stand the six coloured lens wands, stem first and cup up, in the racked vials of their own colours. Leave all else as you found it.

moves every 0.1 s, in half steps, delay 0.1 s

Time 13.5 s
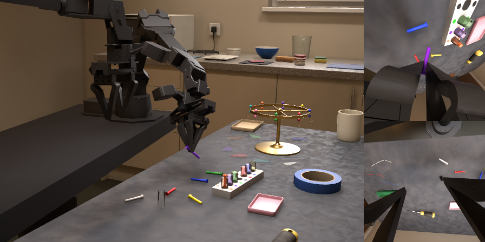C514 R461558489498600499533501594066 L502591531493583444558458430005

L588446427438422581500
L589454431443424576500
L584464438450430568500
L568476449461444554500
L550486462473460540500
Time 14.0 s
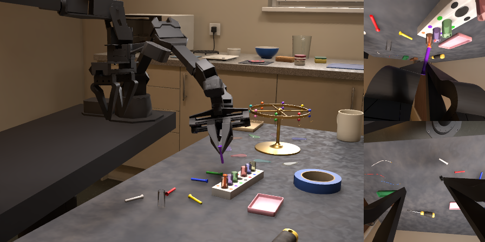C514 R461558489498600499533501594066 L518588520494552415597485484005

L532484476482476522500
hold
hold
hold
hold
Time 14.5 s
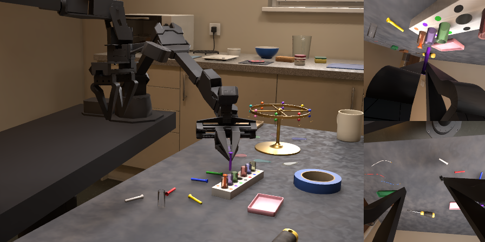C514 R461558489498600499533501594066 L522590517499545411600498498005

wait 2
L503470485489502498500
L499474482485504497500
L495484483
L494492489490502500500
L495500493
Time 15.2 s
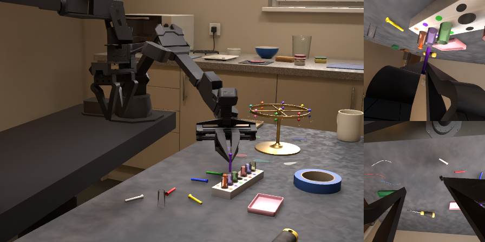C514 R461558489498600499533501594066 L521591516498542409600497497005

L495508493
L496506491
L498500490494502499500
hold
L500476488
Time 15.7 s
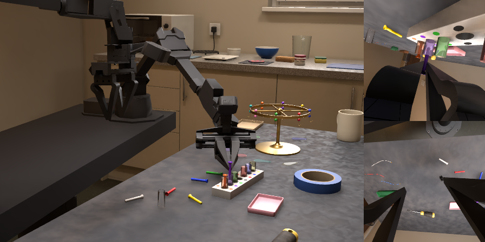C514 R461558489498600499533501594066 L521596516498542409600498497005

L502470487493500497500
hold
hold
L502466487493500497513
hold
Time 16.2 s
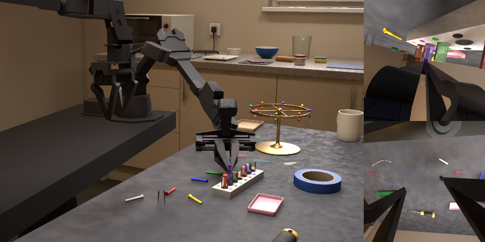C514 R461558489498600499533501594066 L521597516498541409600498497005

hold
hold
hold
hold
hold
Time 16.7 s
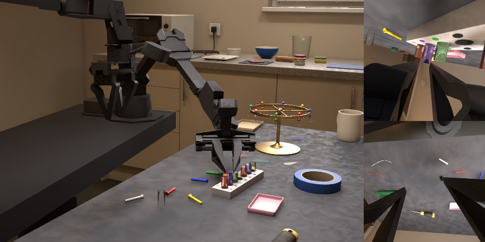C514 R461558489498600499533501594066 L521597516498541409600498497018

hold
hold
hold
hold
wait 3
L503428485489500494500
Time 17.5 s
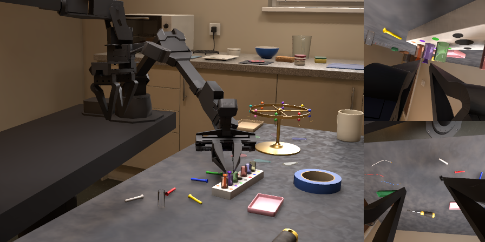C514 R461558489498600499533501594066 L521597516498541409600498497018

L505392485484500493508
L508372497487502505500
L510360512491504520500
L514374532505506536500
L523398547519504545500
L524418554533500549500
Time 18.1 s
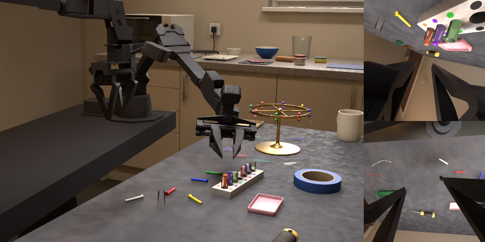C514 R461558489498600499533501594066 L520588517491541409599512495026

L519436560547496546500
L512464563563488541500
L506490564574480535500
L501500561580468524500
L498506557584458515500
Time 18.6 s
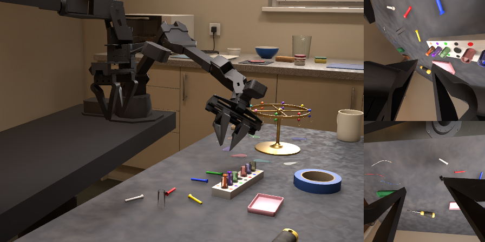C514 R461558489498600499533501594066 L521588530474566429586549515026

L493514550586446504500
L490520547586436494500
L494526544578432483500
L499530541567436477500
L505530529549450477500
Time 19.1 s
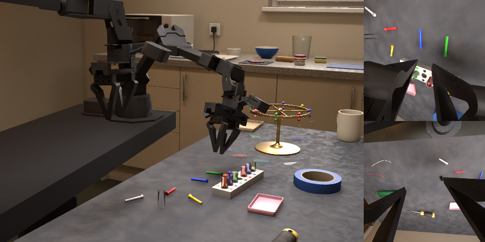C514 R461558489498600499533501594066 L520595542487595473562529573026

L512524518531466482500
L511510506
hold
hold
hold
